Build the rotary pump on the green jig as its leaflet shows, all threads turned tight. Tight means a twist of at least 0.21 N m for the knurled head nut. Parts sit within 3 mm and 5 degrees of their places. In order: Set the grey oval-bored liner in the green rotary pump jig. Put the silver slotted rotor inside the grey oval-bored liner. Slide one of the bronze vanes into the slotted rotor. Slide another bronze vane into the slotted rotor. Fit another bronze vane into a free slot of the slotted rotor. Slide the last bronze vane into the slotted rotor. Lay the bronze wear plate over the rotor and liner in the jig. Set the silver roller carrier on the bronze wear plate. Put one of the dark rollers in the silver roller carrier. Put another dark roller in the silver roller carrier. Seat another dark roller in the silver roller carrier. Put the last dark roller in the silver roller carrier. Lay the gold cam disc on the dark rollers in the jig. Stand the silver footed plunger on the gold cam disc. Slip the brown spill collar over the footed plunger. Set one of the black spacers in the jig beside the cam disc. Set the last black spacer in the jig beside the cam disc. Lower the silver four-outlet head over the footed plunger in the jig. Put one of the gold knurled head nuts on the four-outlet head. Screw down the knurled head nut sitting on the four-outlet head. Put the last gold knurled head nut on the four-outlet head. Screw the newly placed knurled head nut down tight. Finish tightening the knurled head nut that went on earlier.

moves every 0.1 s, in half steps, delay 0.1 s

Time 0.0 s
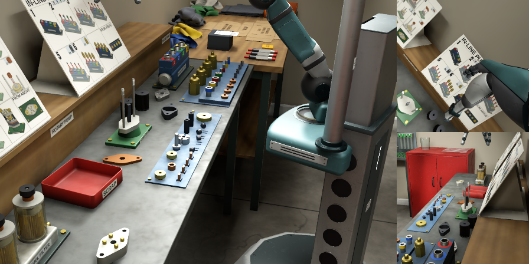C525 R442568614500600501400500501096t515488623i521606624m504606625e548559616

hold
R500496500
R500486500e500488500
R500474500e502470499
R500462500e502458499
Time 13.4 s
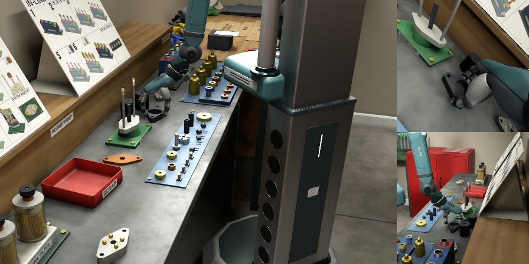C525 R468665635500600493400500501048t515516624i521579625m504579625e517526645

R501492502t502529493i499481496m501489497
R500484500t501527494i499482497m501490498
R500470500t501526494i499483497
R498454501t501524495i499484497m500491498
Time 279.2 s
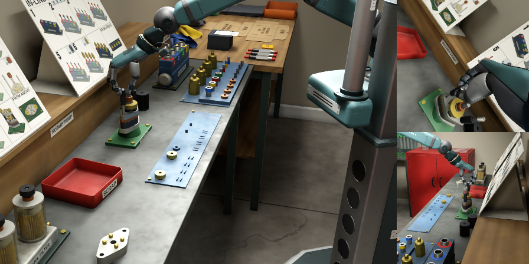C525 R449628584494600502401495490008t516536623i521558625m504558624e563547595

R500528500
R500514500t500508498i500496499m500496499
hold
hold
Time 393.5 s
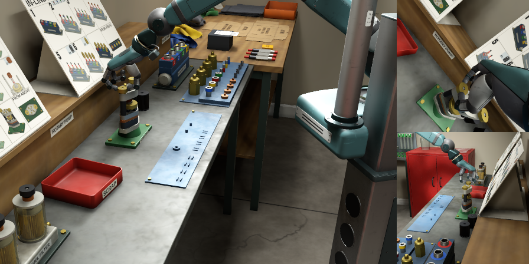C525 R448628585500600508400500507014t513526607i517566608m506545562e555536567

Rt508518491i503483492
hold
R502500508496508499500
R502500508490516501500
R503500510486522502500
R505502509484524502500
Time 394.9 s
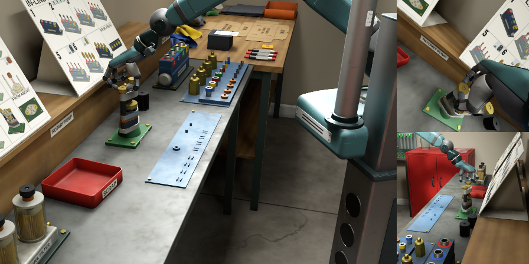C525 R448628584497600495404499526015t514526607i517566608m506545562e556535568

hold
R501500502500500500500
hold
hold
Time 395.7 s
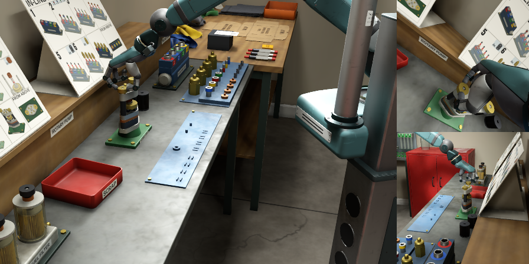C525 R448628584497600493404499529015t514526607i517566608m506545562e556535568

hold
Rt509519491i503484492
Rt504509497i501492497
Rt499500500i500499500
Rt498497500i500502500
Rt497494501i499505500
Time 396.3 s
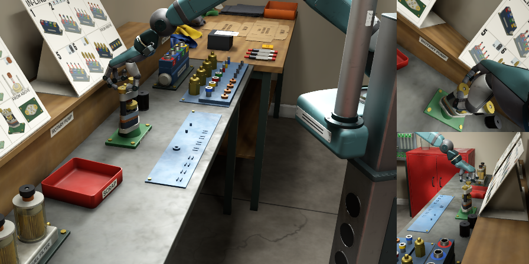C525 R448627584497600493404499529014t516526607i517566608m506545562e556535568

R501500504
Rt501499500i500504500m500499504
R501498502t502501499m500498507
R501498502i500500499m500498507
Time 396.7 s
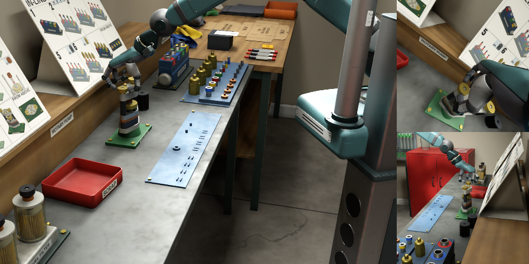C525 R448628584497600493404499529022t514521608i517571608m506545563e556535568

R502490506498502501500t502501499m500499507
R505478509498504499500m500500505
R509462508
R513446502t501499500i500501500
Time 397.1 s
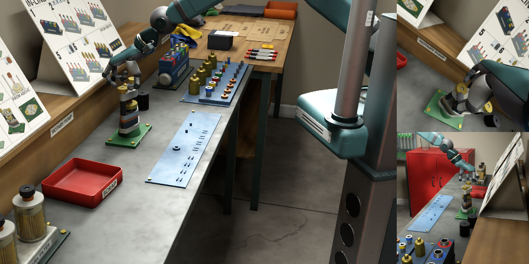C525 R448625585497600492405500531019t516523607i517571608m506543572e556535568

R529442494t499489505i498512507m500500501
R551448488t498487508i499511507
R562462484i499509506
R558476484t498495504i500504503
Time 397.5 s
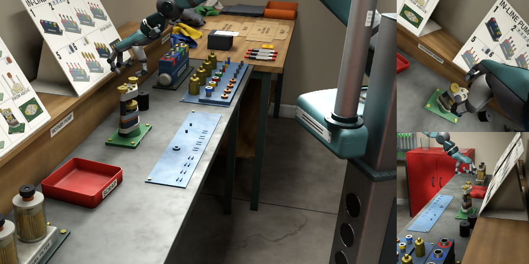C525 R454615584497600492405500531032t516514612i515580614m506543574e564527567

R546486487t500498502
R533490491t500499501
R521494494t501500500
hold
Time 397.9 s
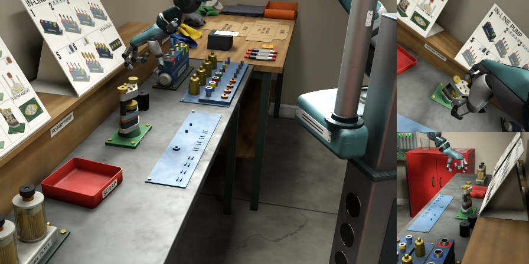C525 R464611582497600492405500531040t515509616i515584617m506543574e572519565

hold
hold
hold
hold
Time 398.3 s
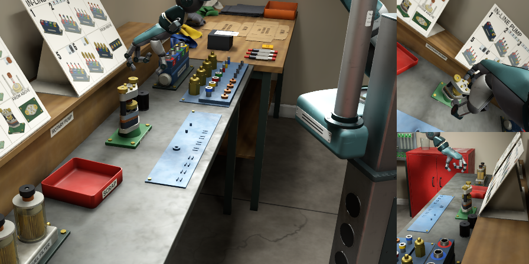C525 R466610581497600492405500531039t515509615i515584617m506543574e573519565

R501500502
R501500504
hold
hold
hold
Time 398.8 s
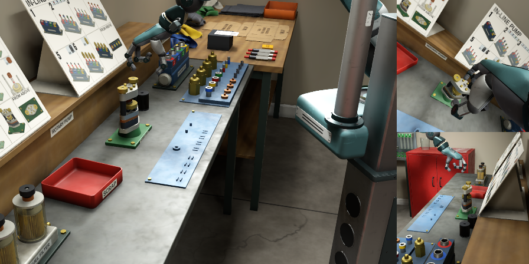C525 R466610582497600492405500531039t515509615i515584617m506543574e573519565

hold
hold
hold
hold
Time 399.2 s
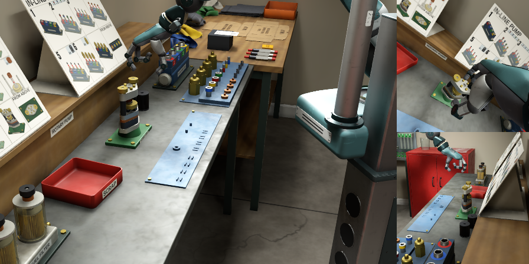C525 R466610582497600492405500531039t515509615i515584617m506543574e573519565

hold
hold
hold
hold
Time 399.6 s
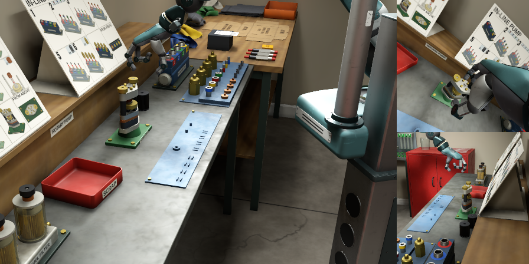C525 R466610582497600492405500531039t515509615i515584617m506543574e573519565

done
